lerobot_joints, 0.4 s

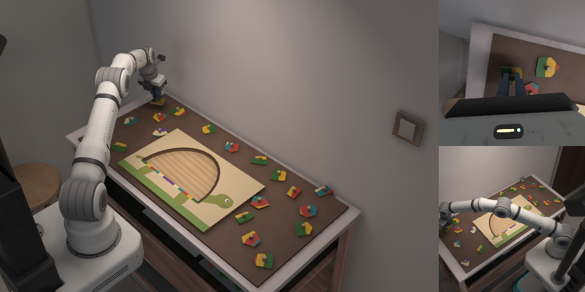R joints -39 63 49 -6 56 24, 677 468 869, 21 6 -98, 29 -96 1, 11. Torso joints 474. Base. Camera -346 -1012 2068, 52 57 -64, 72 -70 -3
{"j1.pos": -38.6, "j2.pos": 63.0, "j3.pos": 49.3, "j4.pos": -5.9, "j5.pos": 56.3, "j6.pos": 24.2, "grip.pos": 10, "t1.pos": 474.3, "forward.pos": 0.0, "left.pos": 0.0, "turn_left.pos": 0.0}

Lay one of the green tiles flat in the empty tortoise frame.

{"j1.pos": -37.6, "j2.pos": 46.6, "j3.pos": 80.4, "j4.pos": -8.8, "j5.pos": 42.8, "j6.pos": 32.9, "grip.pos": 0, "t1.pos": 474.2, "forward.pos": 0.2, "left.pos": 0.0, "turn_left.pos": 0.0}
